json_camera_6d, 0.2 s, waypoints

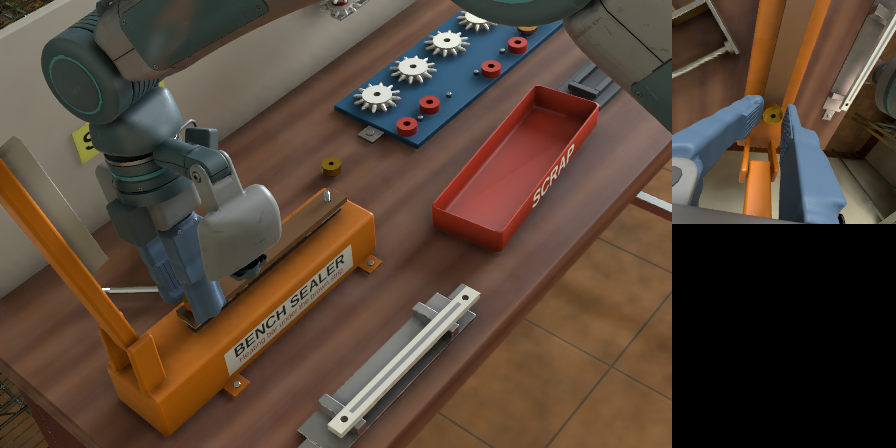R -121 71 868, 22 79 57, 72 27 -64, 27. Base. Camera 740, -8 -72 -69
{"arm": {"position": [-0.121, 0.071, 0.868], "rotation": [0.660, -0.550, 0.512, 0.719, 0.266, -0.642], "gripper": 0.027}, "base": [0.000, 0.000, 0.000]}

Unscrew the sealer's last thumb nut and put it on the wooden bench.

{"arm": {"position": [-0.123, 0.070, 0.871], "rotation": [0.657, -0.563, 0.501, 0.719, 0.270, -0.640], "gripper": 0.027}, "base": [0.000, 0.000, 0.000]}
